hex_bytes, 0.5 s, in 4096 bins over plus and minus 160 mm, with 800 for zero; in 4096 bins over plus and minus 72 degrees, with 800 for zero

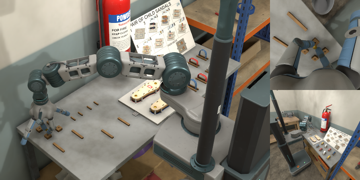R -376 1212 1214, 0 100 0, -74 0 67, 10, tips 0 -14 157, 117 0 144, 0 15 157, -117 0 144. Base. Camera 1263, 0 63 77, 100 0 0

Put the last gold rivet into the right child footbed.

4A56976DD800800800FFF8008008007F780080D8008008007DF8007DD800800800
